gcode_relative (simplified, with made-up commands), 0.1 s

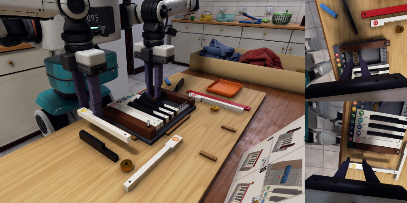R 349 -190 884, -1 1 -100, 100 -1 -1, 49. L 395 35 864, 0 0 -100, 100 0 0, 24. Base. Camera 767 -443 1145, -55 70 -46, 79 62 0

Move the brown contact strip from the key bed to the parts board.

T1 G91 G1 X-0.1 Y-0.4 Z-0.5 A0.0 B0.0 C0.0 S42.7
T2 G91 G1 X0.0 Y0.0 Z-4.3
